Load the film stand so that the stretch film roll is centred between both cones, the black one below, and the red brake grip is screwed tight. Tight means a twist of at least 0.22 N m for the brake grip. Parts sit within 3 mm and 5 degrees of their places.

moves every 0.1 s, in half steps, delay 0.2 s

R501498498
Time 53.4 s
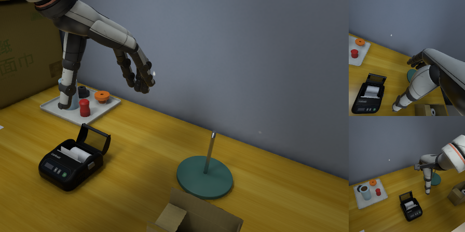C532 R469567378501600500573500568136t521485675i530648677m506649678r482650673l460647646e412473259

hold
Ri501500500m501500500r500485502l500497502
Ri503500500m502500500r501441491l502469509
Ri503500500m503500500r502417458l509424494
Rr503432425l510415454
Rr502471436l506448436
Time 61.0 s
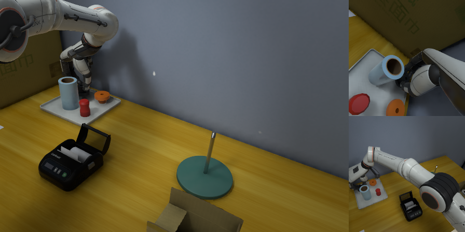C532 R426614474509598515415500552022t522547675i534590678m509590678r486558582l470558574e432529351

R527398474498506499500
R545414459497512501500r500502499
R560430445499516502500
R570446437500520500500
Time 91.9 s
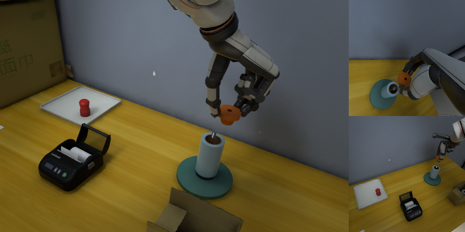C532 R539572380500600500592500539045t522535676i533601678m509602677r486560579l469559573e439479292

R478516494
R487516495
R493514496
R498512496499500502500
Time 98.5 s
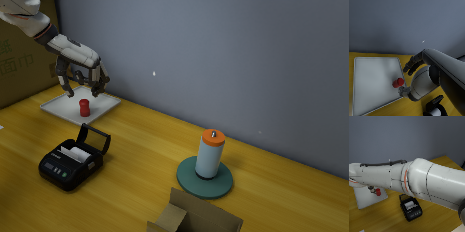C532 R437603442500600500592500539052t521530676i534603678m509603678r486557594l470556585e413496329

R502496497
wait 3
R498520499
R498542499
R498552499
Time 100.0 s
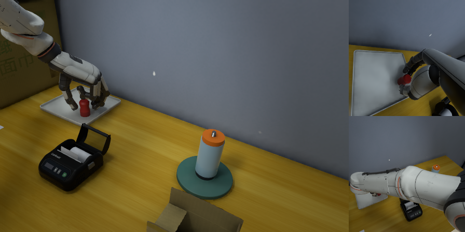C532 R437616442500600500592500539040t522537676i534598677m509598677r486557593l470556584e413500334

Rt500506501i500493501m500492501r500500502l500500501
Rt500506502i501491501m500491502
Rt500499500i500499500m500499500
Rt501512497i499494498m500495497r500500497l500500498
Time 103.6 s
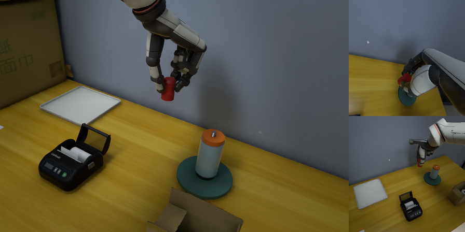C532 R507571400500600500580500560019t522547676i534587678m509588678r486561579l469559572e430477292

R588500445501492498500
R583502449500492500500
R568504456501494498500
R546508469501496498500
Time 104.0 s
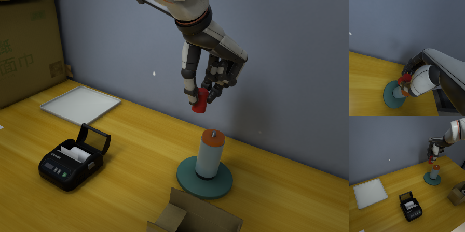C532 R526571388500600500576500565019t522547676i534587678m509588678r486561579l469559572e436477291

R522504483
hold
hold
Rt502517495i498491497m499489495l500501500
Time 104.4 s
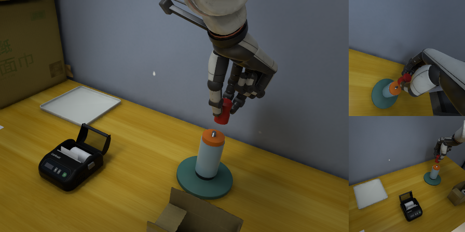C532 R537573382500600500573500568019t522547676i534587678m509588678r486561579l469559572e441479291

Rt502515496i498492497
Rm499490496
Rt501517495
R497500498
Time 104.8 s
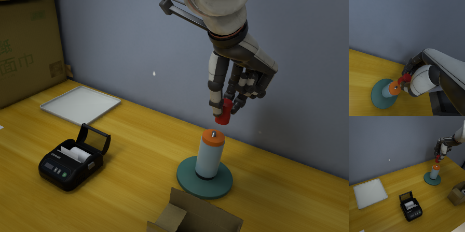C532 R537573382500600500573500568020t522546676i534587678m509588677r486561579l469560572e441479290

hold
R498498499
hold
hold
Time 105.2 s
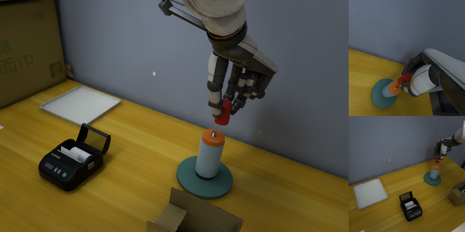C532 R537573382500600500573500568020t522546676i533587677m508587677r486561579l469560572e440479290

R491504492500498500500
R483510485
R482512483
R488510486
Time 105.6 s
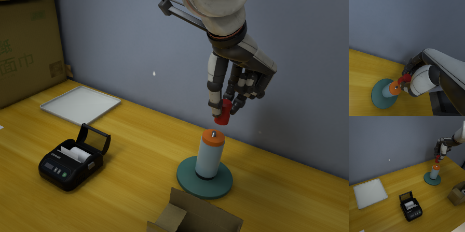C532 R536573381500600500573500568020t522546676i533587677m508588677r486561579l469560572e440478290

R493510491
R496510495
R498510496t501518494i499491497m500490496
R498510499
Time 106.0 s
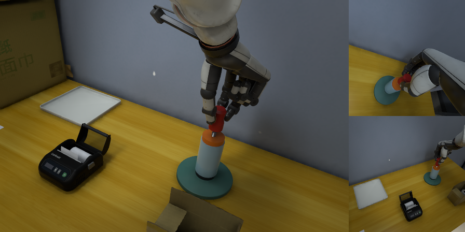C532 R533576379500600500573500568020t522546676i533587677m508587677r486561579l469560572e438478289

R498512499
R499514497
R499508497
hold
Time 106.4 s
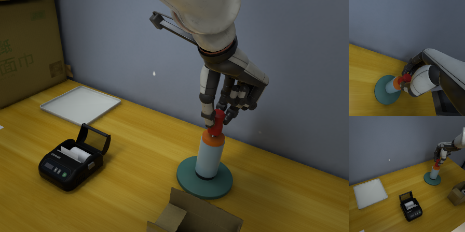C532 R533579379500600500573500569020t522546676i534586677m509588677r486561579l469560572e439478289

R498500499t501519494i498493498
Rt501522493i498491497m500489495
R498500499500504500500t502527491i498489496m500487494
R499500497499518502500t502528490i498488496m500486494
R498500496499532502500
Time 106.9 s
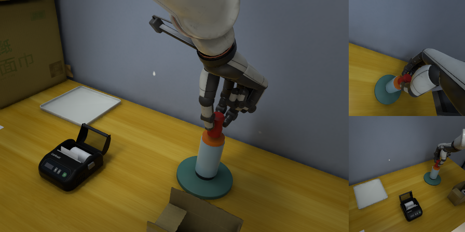C532 R533580379500600500573500569020t522546676i533586677m509587677r486561579l469560572e439478289

R498500496500540500500
R498500496498542499500
R498500499497548501500
R498500499497556501500
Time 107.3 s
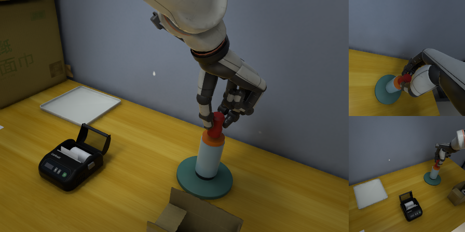C532 R533580379500600501585499552019t521546676i534586677m509588677r486561579l469560572e438478290

R498500499497564501500
R498500499497568501500
R498500499499566502500
R498500499499552502500
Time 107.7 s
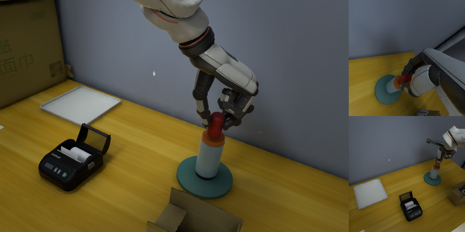C532 R533580379501600501599499514019t521546676i534586677m509588677r486561579l469560572e438479295

R498498499498538503500
R497498498498520503500
R497498498499508502500
hold
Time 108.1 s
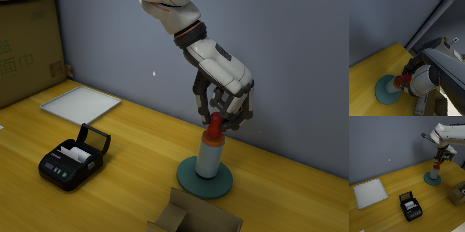C532 R533580379501600501597499474019t521546676i534586677m509588677r486561579l469560572e441483303

hold
R500500500501526503500t504527491
R501500503501552503500
R501498503499562502500
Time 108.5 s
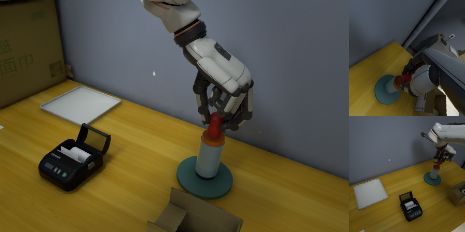C532 R533580379501600500596499471019t521547676i534586677m509588677r486561579l469560572e441483304

R501500503501562503500
R501500503501560503500
R501498503501558503500
R502498504501558503500
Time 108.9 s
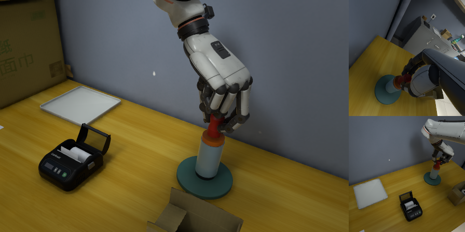C532 R534580379501600500575499433019t521547676i534586677m509588678r486561579l469560572e447491315

R502498504501554503500
R502498504501552503500
R502498504503548502500t504520494i498491497m499487495
R502498504503542502500t501506498i499497499m500495498
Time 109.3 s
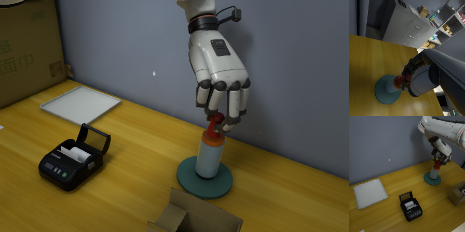C532 R534580379501600499539499408019t520547676i534586677m509589678r486561579l469560572e455504325

R502500504503534502500t500499500i500500499m500499500
R501500503503518502500t500498500i500501500m500501500
Rt501497500m500500499
Rt501497500i500501500m500500499
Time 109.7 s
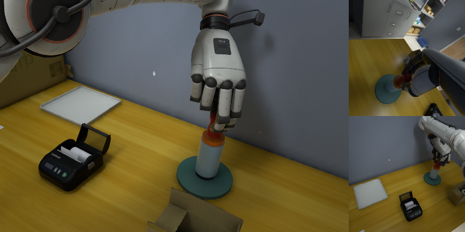C532 R534580380501600499508499400021t520547676i534589678m509591678r486561579l469560572e463517331

Rt500497500i500501499m500501499
R500498500502498501500t500497500i500502499m500501499
R500496496503484502500t500493501i499507500m500505500r500498506l501497504
R500494493506470501500t501493501i499508501m500505500r500498505l502495505
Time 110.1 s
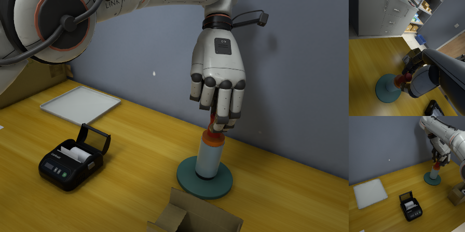C532 R534580380500600500506500400027t520544676i534591677m509594678r486561579l469560572e464518331

R498490492511462502500i500505501r500497509l500498505
R497490494511462502500i500501500m500500501l500499503
R500490493511462502500i500499500m500498500r500500505l500500502
R500490493512454503500t500499500m500498500r500500503l501500502
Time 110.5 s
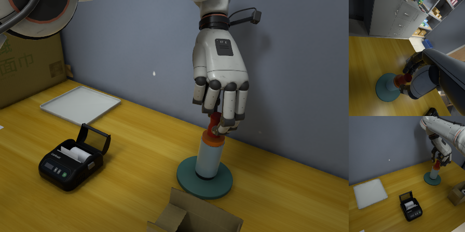C532 R534580380498600504524504403041t521537677i533599678m509599677r486558586l469556577e459508326

R501488494515436506500r500500503l501500502
R503486495517420510500r500500503l501500502
R505488496517412515500r500500502l500500502
R504492498514412515500l500500503
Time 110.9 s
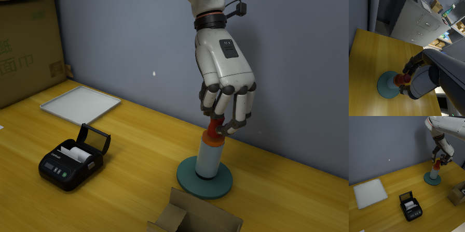C532 R534579379491599510557514419041t521536677i533598678m509598678r486557592l469556580e453495316

R503496499511410513500
R503496499507410509500l501500502
R503494499504410505500
R500494500503412502500
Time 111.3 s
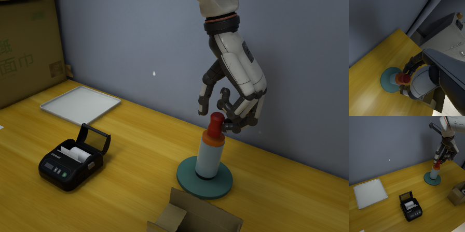C532 R533578379472596507592529473041t521535677i533598678m509598678r486557594l469556583e449487305

R500496500504418498500
R498496499504422498500
R497496501503422499500
R497496501504420500500
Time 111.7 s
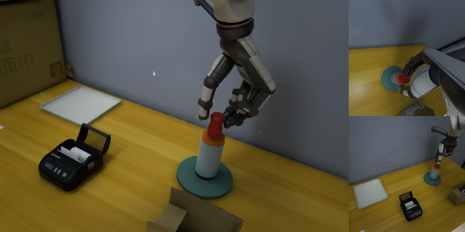C532 R533578379471595487588532535041t521535677i533598678m509598678r486557594l470556584e450486301

R497498498504424500500
R497498498503424499500
R497498498502420501500
R498498496502420501500
